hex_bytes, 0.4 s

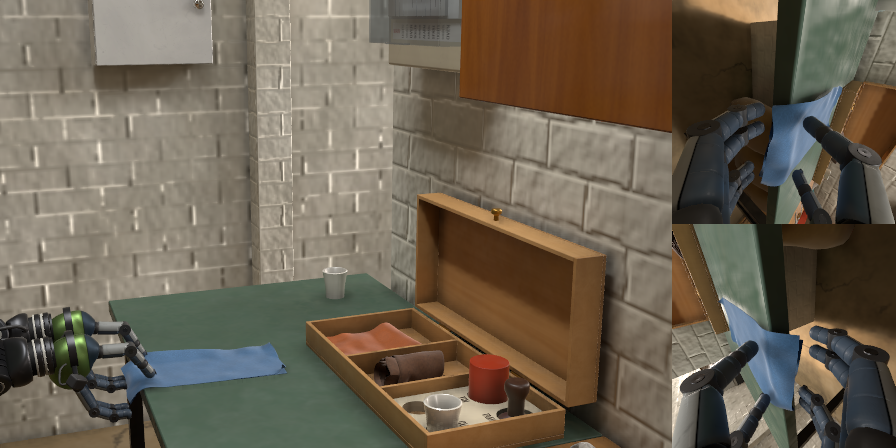R -333 592 1349, 74 59 32, -55 81 -21, 56, tips 0 -38 146, 12 36 147, -12 36 147. L -362 585 1437, 76 59 26, 55 -81 21, 42, tips 0 30 145, 12 -29 147, -12 -29 147. Base. Camera 586, 0 23 97, 100 0 0

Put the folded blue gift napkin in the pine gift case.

80B7938988008008008D58008008008008008008008008007FD83D843800800800A99800800800800800800800800800800800800
